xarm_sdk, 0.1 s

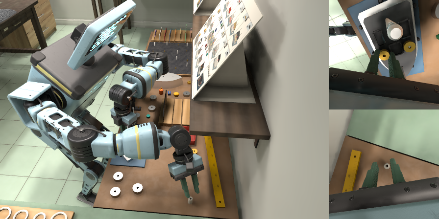R 756 -287 71, 38 -33 -86, -66 -75 -1, 28. L 392 -116 64, -1 0 -100, 96 -26 -1, 21. Base. Camera 865 -768 862, -31 70 -65, 92 39 -1
right.set_servo_cartesian([755.9, -286.6, 70.8, -179.5, -30.4, -41.4])
right.set_gripper_position(215)
left.set_servo_cartesian([392.3, -115.8, 63.8, -179.6, 0.3, 74.8])
left.set_gripper_position(164)
base.move(0.0, 0.0, 0.0)

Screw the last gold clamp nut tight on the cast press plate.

right.set_servo_cartesian([756.1, -286.5, 70.7, -179.5, -30.4, -41.4])
left.set_servo_cartesian([393.4, -114.7, 64.8, -179.7, 0.2, 80.7])
left.set_gripper_position(0)
base.move(0.0, 0.1, 0.0)
